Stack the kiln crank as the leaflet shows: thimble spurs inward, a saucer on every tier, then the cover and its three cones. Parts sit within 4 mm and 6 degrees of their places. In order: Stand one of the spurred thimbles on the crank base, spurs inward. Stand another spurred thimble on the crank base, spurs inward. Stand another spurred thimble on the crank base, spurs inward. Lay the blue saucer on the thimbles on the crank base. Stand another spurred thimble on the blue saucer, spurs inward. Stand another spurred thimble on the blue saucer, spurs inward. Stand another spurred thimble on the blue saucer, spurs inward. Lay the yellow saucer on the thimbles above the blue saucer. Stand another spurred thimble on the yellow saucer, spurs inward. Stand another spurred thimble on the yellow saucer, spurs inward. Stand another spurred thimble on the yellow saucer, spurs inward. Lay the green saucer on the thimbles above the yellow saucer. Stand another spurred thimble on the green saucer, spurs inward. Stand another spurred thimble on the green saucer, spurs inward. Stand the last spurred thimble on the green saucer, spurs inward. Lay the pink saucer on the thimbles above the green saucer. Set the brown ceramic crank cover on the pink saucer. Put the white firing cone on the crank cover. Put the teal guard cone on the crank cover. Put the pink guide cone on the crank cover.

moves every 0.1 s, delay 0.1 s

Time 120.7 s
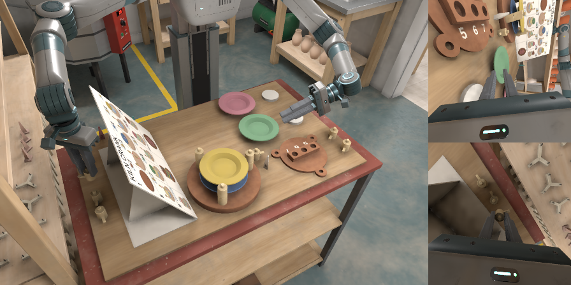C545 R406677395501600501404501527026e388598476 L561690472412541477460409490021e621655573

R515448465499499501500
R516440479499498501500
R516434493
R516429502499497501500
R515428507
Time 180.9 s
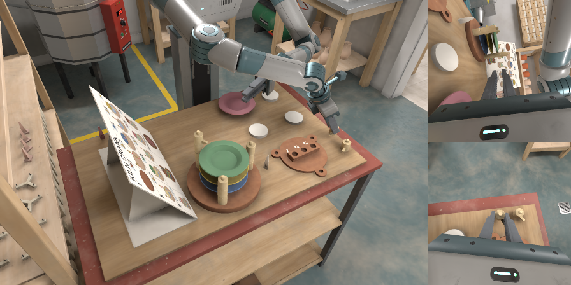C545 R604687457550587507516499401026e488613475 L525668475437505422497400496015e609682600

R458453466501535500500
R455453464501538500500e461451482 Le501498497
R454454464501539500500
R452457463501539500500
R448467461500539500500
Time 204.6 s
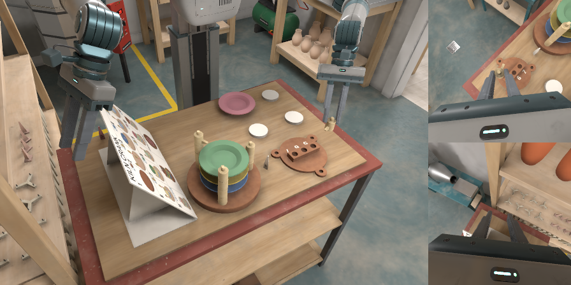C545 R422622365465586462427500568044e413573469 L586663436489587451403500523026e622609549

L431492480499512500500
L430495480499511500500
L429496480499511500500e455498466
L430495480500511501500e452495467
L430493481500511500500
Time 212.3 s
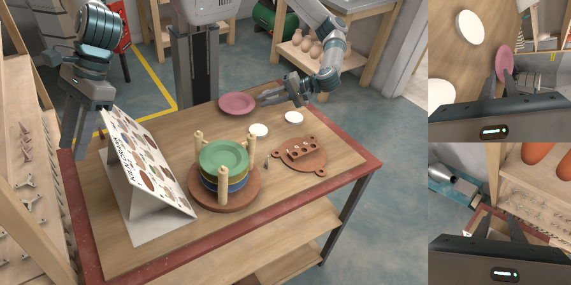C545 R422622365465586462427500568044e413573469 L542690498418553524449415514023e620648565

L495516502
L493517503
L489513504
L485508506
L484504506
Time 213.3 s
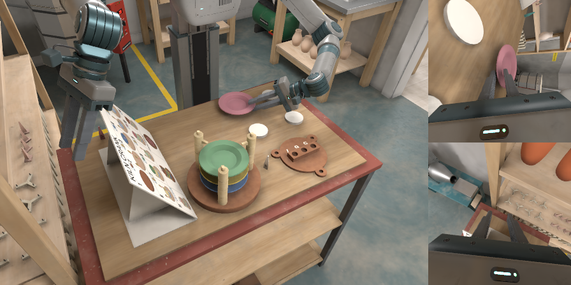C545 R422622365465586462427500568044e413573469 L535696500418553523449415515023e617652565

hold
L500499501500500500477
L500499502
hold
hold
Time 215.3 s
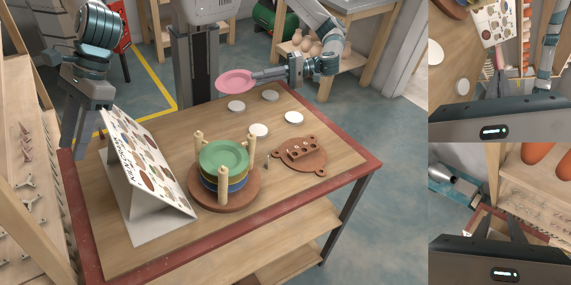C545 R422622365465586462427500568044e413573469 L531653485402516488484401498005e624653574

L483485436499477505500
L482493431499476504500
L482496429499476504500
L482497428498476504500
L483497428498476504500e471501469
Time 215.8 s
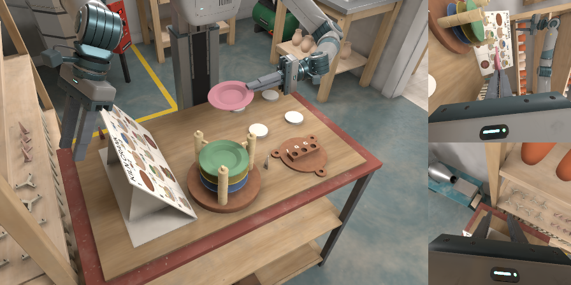C545 R423622365465586462427500568044e413573469 L524650458410510457491401495005e616654565

L483497428497476503500e470498467
Re507498499 L483497429497476503500e469493465
L483498430497477503500e466490463
L485498435497478503500e466486462
L489499450498483502500
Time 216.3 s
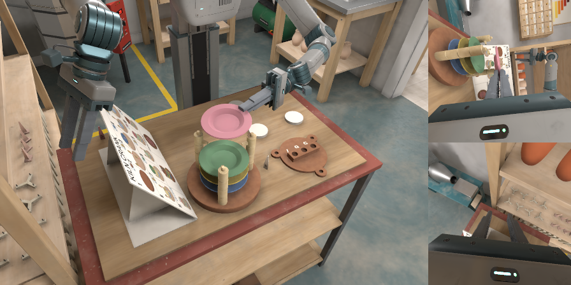C545 R422622365465586462427500568044e413572469 L517650429428505431497400496005e605651552

L493499467498488501500
L496498482
L498499491499496500500
hold
L499498499
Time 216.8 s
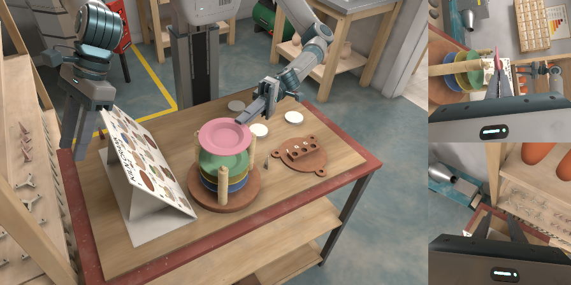C545 R423622365465586462427500568044e413572469 L515650419436504423498400497005e601646546

hold
hold
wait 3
L499497502
L498496503
hold
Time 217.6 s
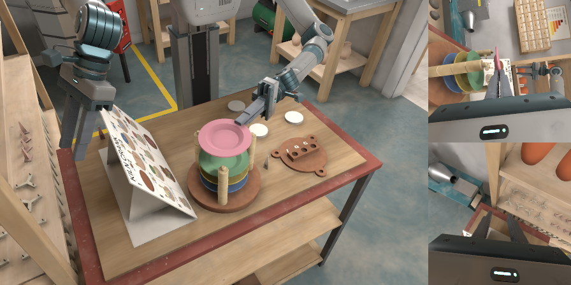C545 R423622365465586462427500568044e413572469 L515650419436504423498400497005e600646545

hold
hold
hold
L501501502499499501500
L501505502
L501511502
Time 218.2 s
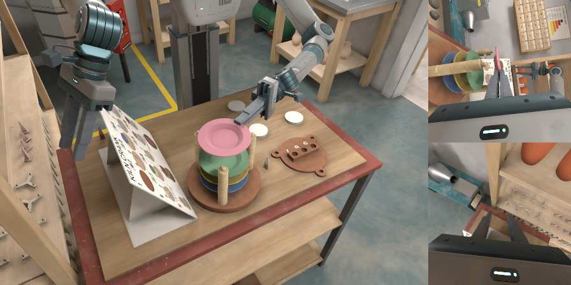C545 R423622365465586462427500568044e413572469 L515651419437504423498400497005e600647546

L501514502
L500517502
L500518502
L499516502
L500514503
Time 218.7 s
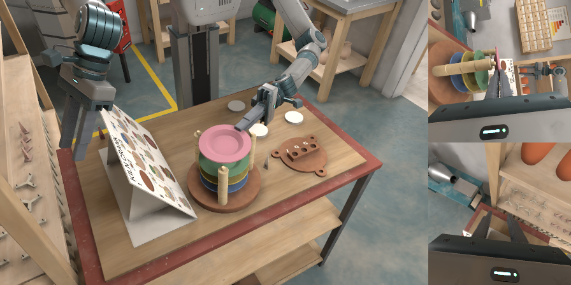C545 R422622365465586462427500568044e413572469 L515657418437503423498400497005e594656549

L501509502
L500507502500500500510
L500502502499500500509
hold
hold
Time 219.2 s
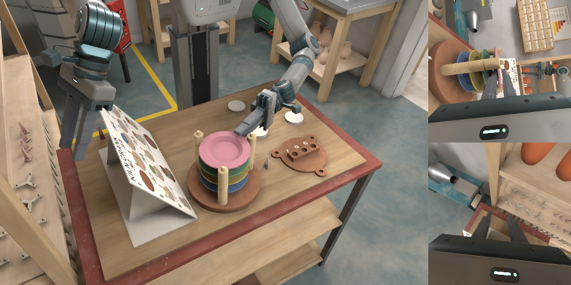C545 R423622365465586462427500568044e414572469 L515662419437503423498400498014e591660550

hold
L500499502501500500500
L500501502
L500501502501500499500
L500501502
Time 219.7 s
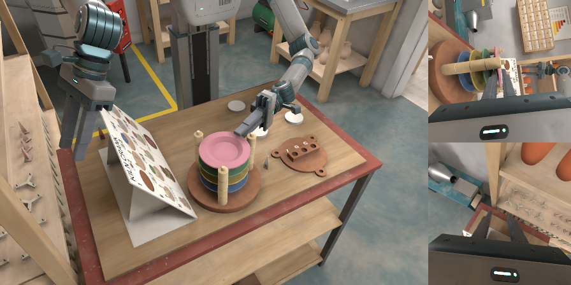C545 R423622365465586462427500568044e414572469 L515662419437503423498400497014e591660550

hold
hold
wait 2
L501499501
L501500501
hold
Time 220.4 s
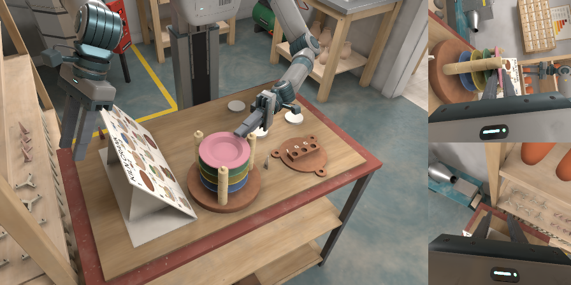C545 R422622365465586462427500568044e414572469 L515663419437504423497400497014e591660550

hold
hold
hold
R513502507500497500504 L503498505
R526507513501495499510 L506497509501500500500
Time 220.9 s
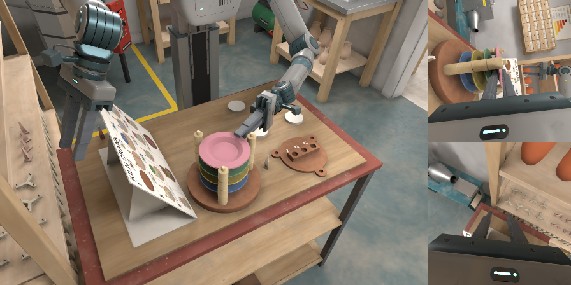C545 R423622365465586462426500568048e413572469 L515663419437504423497400497014e591660550

R543512521502491499500 L510495515
R555516527502489498507 L513491520501500499500
R562518530503487498500 L514486527
R565520531503486497506 L513480536
R565520531504486497500 L509480547e558435504
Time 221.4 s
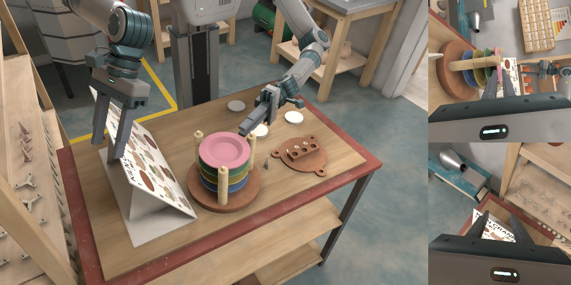C545 R444629374473587460417500556067e411573470 L520660426437506422496400496014e606651553

R565519531504486498507 L507483556e555431507
R565515532504486498500 L505489563
R567510533503486498507 L505494567
R568506534503486498500e525498494 L504498569
R569504534504486498506e529497494 L503499569
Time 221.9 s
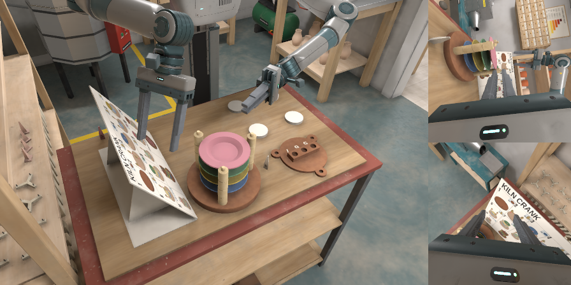C545 R470635386483590460408500539081e416574468 L523656450438506422496400495014e625627558

R569503534504486498500e533498493 L503503568
R570503533504486498507e535498494 L502506565
R569503533504486499500 L501506553
R569503534504486499506 L500505538
R569502534504486499500 L499503522
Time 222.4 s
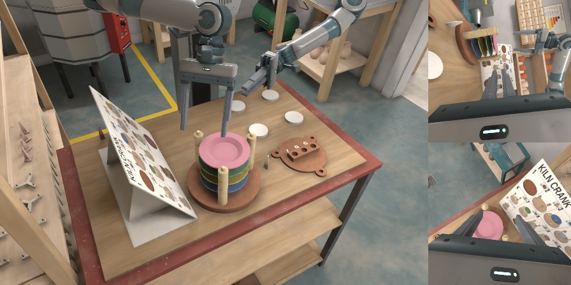C545 R498636399491592462402499520100e428572466 L524658473438506422496400495014e634625568

R568502534504486499507
R568502533504486499500
R568503534504486499507
R568504534504486499500
R567507534504486500506e551505503
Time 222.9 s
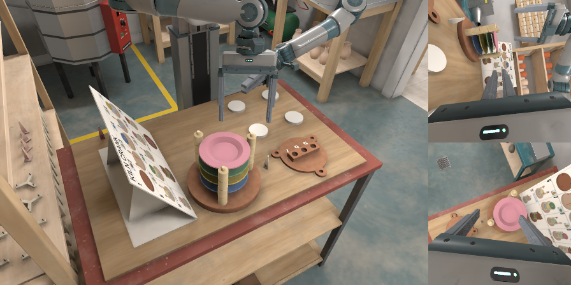C545 R525638412499594466400499501114e446573466 L524659475437506423496400495014e634626570

R561517531503486500500e548509503
R555530528503486500506
R550542526504486500500
R547550524504486500500
R545553523504486500500
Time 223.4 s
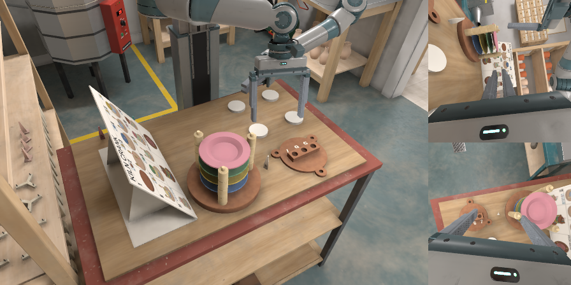C545 R548650423504596472402499482126e463579467 L524659475437506423496400495014e634626570

R545554523503486500500
R544554524503485500500
R544554524503485500500
R544554523503486501500
R542552522503487501500
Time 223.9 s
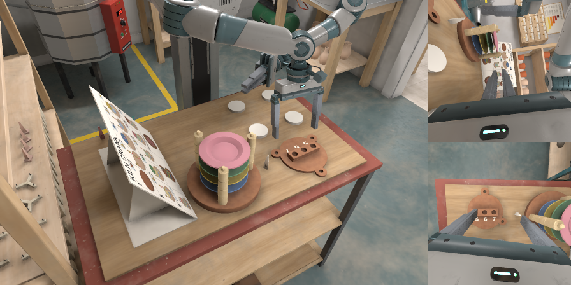C545 R566672432508597478407499463126e479594470 L524659475437506423496400495014e634626570

R533541518502489501500
R522528513501493500500
R512515508500496499500
R506508505500498499500
R503504503
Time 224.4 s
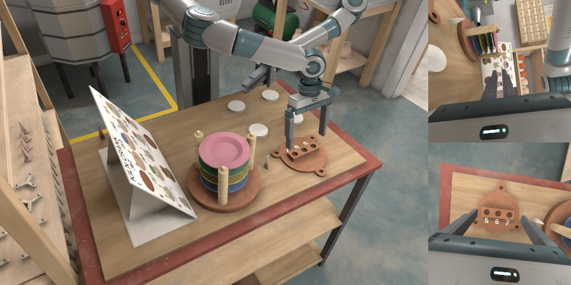C545 R576684437509598481412500453126e489602474 L524659475437506423496400495014e634626570

R501502502500499500500
hold
hold
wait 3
R498499500
R497499499 L498499500
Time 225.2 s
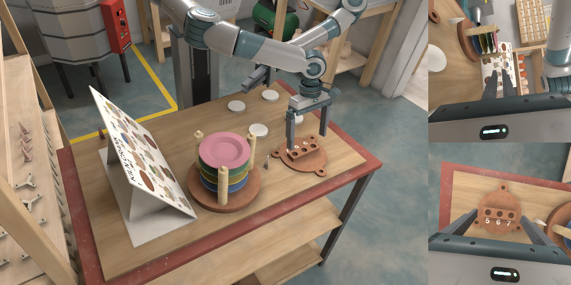C545 R576685437509598481412499453126e489602475 L524659475437506423497400495014e634626570

hold
L497499500
R498499500 L498499500
hold
hold
R498508501
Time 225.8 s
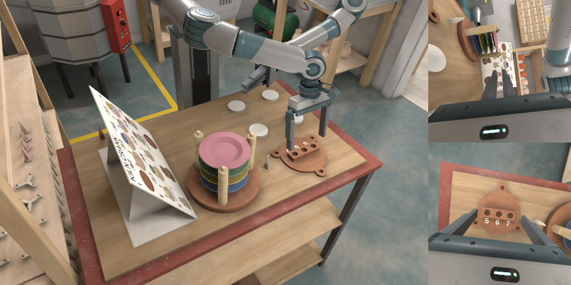C545 R576685437509598481412499453126e489603475 L524659475437506423496400495014e634626569

R498517502
R498526502
R499528501
R498525501
R499519501500500499500
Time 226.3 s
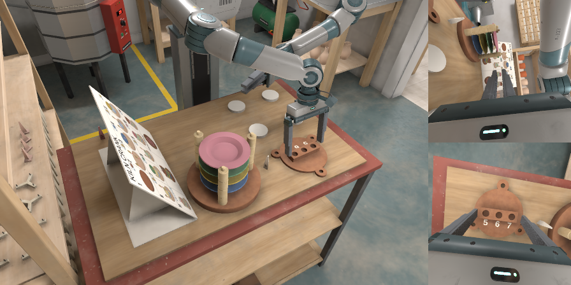C545 R575694437509598482412499453126e490608476 L524659475437506423496400495014e634626569

R499510501
R499505502500500499460
R498502501500500500460
R499501501500500500460
R498501501500500500490
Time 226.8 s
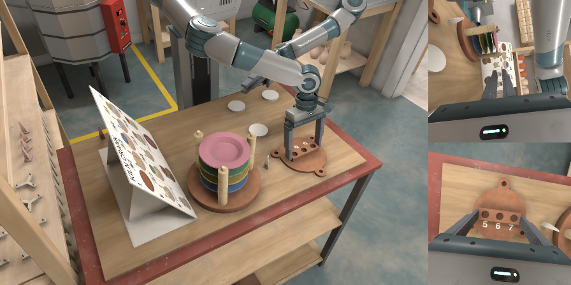C545 R576697437510598482412500453116e490610476 L524658475437506423496400495014e634626569

R498501501500500500490
R498501501500500500490
hold
R499501500
hold
hold
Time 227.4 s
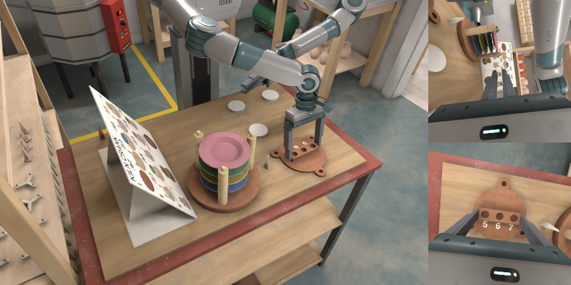C545 R575697437510598482412500453116e490610476 L524659475437506423496400495014e634626569

hold
R498492501
R497481500500499500500
R494464498500495500500
R490448496500490500500
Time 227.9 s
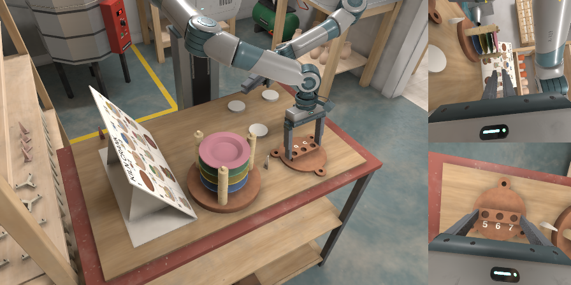C545 R575694437510598482413500451116e489608475 L524659475437506423497400495014e634626569

R483437494500484500500
R479432492500479500500
R476430489500476500500
R475430489500475500500
R475429489500475499500
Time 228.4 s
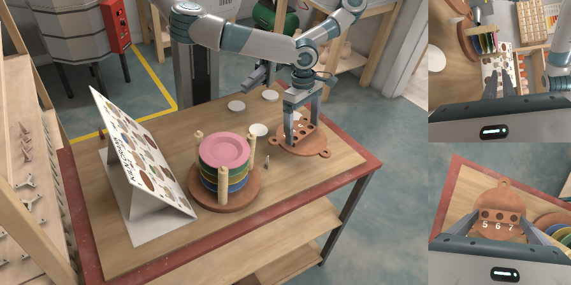C545 R568669433514598485429500429116e477594469 L524659475437506423496400495014e634626569

R474429489500475499500e474466494
R474429489500475499500
R473432489500475500500
R466444486500475500500
R458459482500475500500
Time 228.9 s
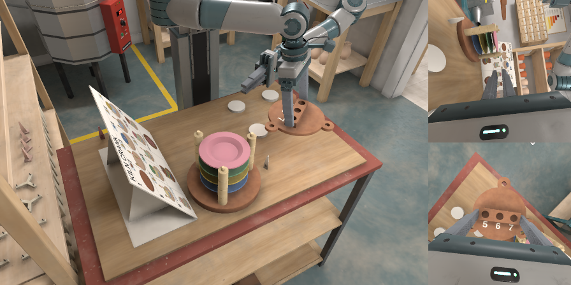C545 R557643428519598492458500409116e466581467 L524659475437506423496400495014e634626569

R447475476500475500500
R440487472500475500500
R436493470500475500500
R435497470500475500500
R434498470499475499500
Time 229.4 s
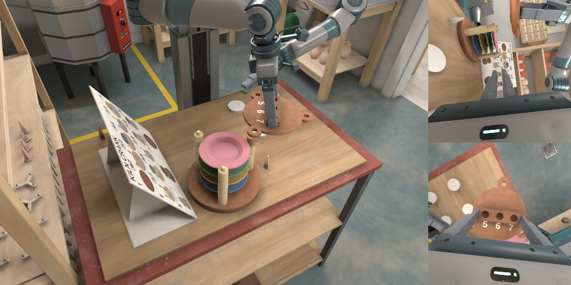C545 R534637417520598499492501400116e450581464 L523659475437506423496400495014e634626569

R435500471499475499500
R435506471499475500500
R437513472500475500500
R439519473500475500500
R443522475500476500500
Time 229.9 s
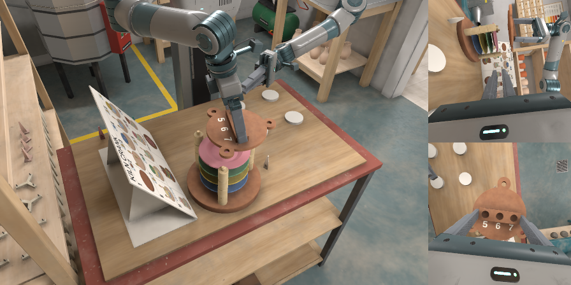C545 R509641404520598506527500404116e438586463 L523659475437506423496400495014e634626569

R456518482499482500500
R470511489499488501500
R483504495499493501500 L500499502
R491501498
R495500500500498500500
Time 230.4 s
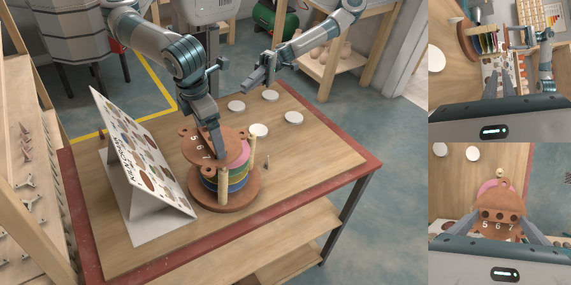C545 R497647398519598509544500410116e436589463 L523659475437506423496400495014e634626569

R497499500500499500500
hold
hold
hold
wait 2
R501497503
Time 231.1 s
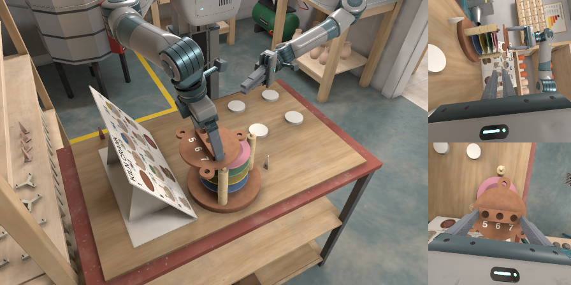C545 R496647398519598510545500411116e436589463 L523659475437506423496400495014e634626569

R501497504
hold
hold
R500496503
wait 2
R506497507
R513498512
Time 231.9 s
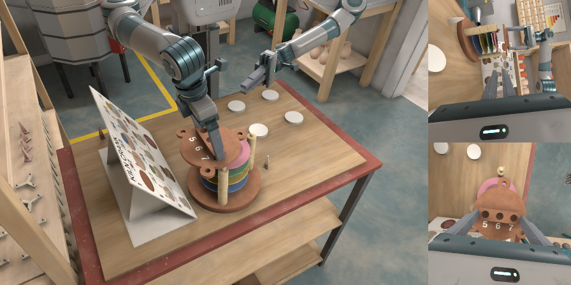C545 R496647398519598510545500411116e436589463 L523659475437506423496400495014e634626569

R519500518
R521501521
R520502521
R518503519e502500501
R513504515
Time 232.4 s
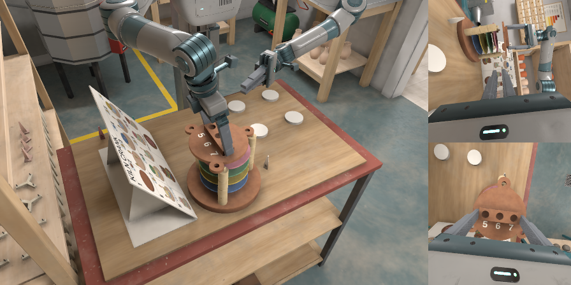C545 R503648405518598509545500411116e435590463 L523659475437506423496400495014e634626569

R508505510
R504505506
R502505504
R501504502
R500504502
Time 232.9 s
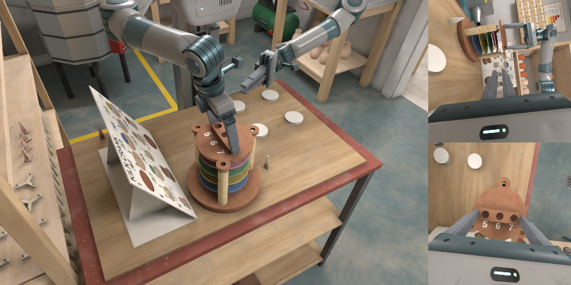C545 R506652407518598510545500411116e434590463 L523659475437506423496400495014e634626569

R500505501
R500505501
R500504501
R500503502
hold
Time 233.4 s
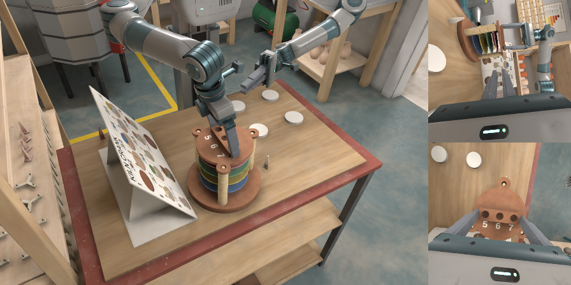C545 R506655407519598510545500411116e435592463 L523659475437506423496400495014e634626569

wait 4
R499498501
hold
hold
hold
R500500502499500500512
hold
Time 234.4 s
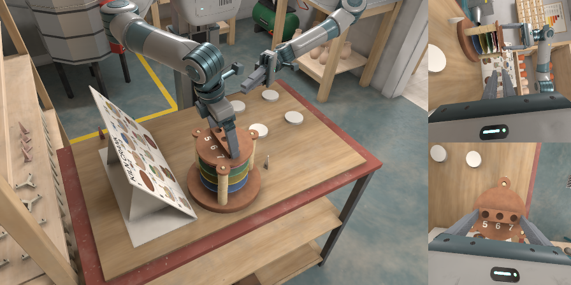C545 R506655407518598510545500411116e435592463 L523659475437506423496400495014e634626569

hold
hold
R500498501
R500490502
R503480503
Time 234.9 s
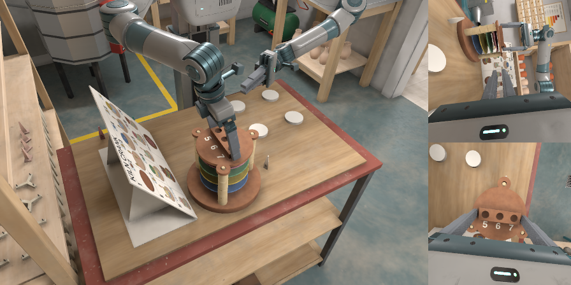C545 R506655407518598509545500411128e434592463 L523659475437506423496400495014e634626569

R513469506
R525463509
R538459512
R546459514500503500493
R545462513500512501500
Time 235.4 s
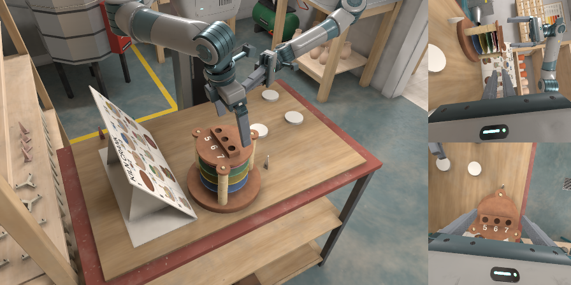C545 R516641410519598509544500410126e443585463 L523659475437506423496400495014e634626569

R538467512500522501487
R530471510499532502500
R524474508499538502491
R522477508499541502500
R522480508500542502492
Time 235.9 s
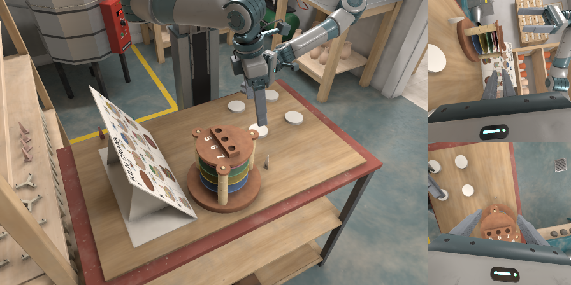C545 R529630414518598501505500400104e450577465 L523659475437506423496400495014e634626569

R525485509500543502500
R527490511501543502492
R528496512501543502500
R528498512501543502491
R528498512501543502500
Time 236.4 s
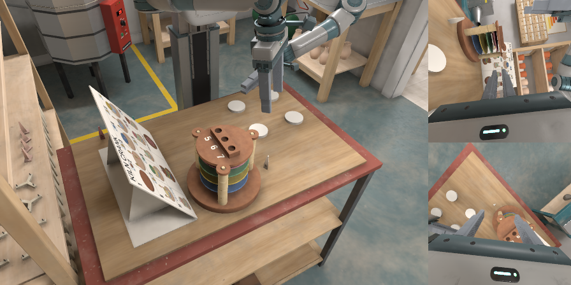C545 R540626417512599493448500415079e460573468 L524659475437506423496400495014e634626569

R527499512502543502492
R526502512502543502500
R523506511502543501491
R518514509502543501500
R512522507502543501492
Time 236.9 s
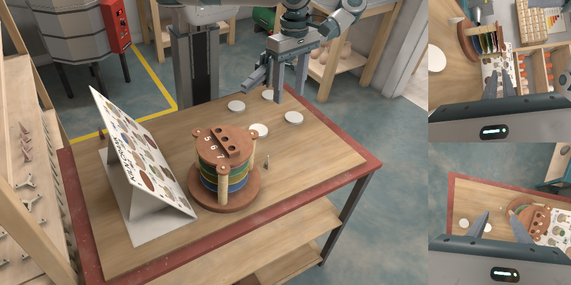C545 R550628421504599490409500459062e474572472 L524659475437506423497400495014e634626569

R508528506502543501500
R506530505502543500492
R506530506502543500500
R506530506503543499492
R506531506503543499500
